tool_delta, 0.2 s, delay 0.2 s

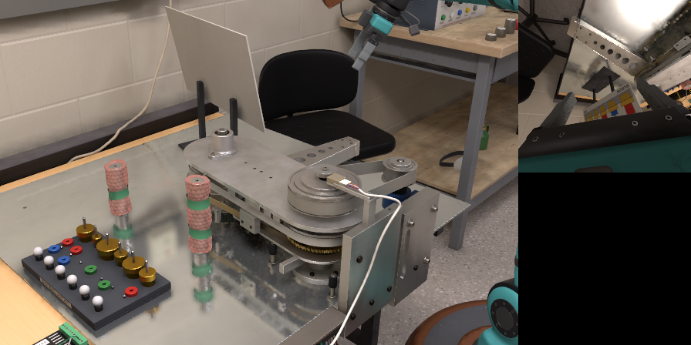R 243 420 1491, -48 88 2, -5 0 -100, 110. Base. Camera 730, 0 45 90, 100 0 0

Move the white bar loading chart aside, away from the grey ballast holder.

R481503492502488504500 B500500500
